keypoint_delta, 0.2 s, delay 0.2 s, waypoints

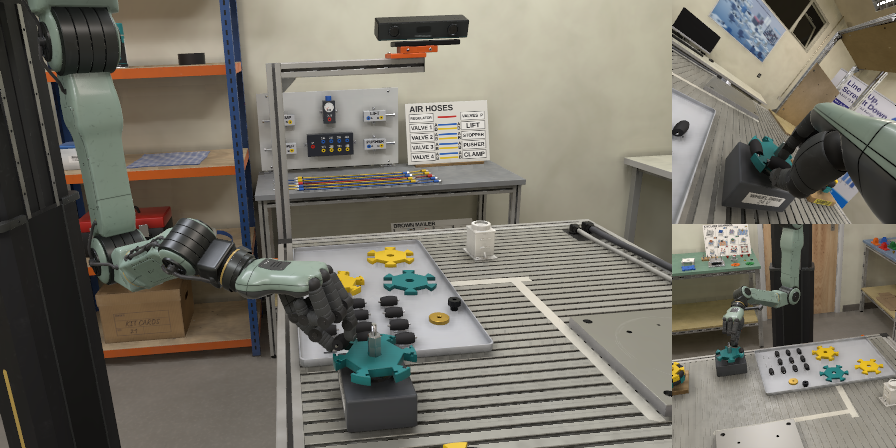R -13 408 739, 50 85 -17, 81 -53 -25, 7, tips 20 38 149, 21 74 150, 8 54 75, -13 52 67. Base. Camera 517, -1 30 95, 100 4 0

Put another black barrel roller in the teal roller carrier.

R501504499506496503495503506t501511497i501490497m500500500r500499500 B500500500
